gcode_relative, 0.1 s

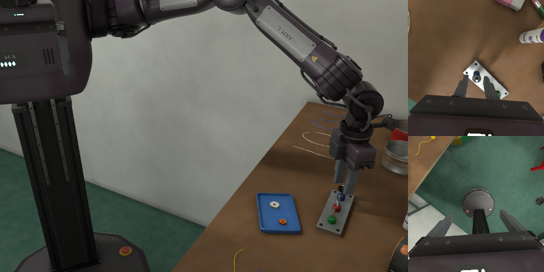R 308 15 338, 0 0 -100, 0 -100 0, 110. L 501 630 54, 0 -1 -100, 98 -17 0, 34. Camera 1069 57 581, -82 32 -48, 37 93 0

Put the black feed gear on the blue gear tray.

T2 G91 G1 X0.3 Y0.1 Z-1.5
